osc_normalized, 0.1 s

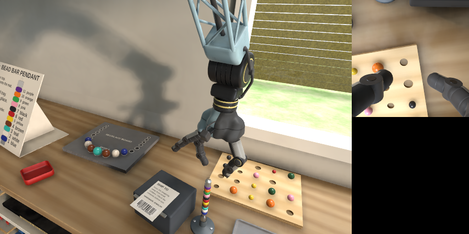R 766 -165 90, -1 1 -100, 18 98 1, 47, tips 0 -36 176, 30 124 157, 0 34 178, -30 124 157. Camera 277 -290 480, 79 42 -44, 48 -88 3

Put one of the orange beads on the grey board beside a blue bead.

[0.006, -0.087, -0.008, -0.003, -0.004, -0.038, 0.38, 0.000, 0.000, 0.000, 0.000, 0.000, 0.000, 0.000, 0.000, 0.000, 0.000, 0.000, 0.000]
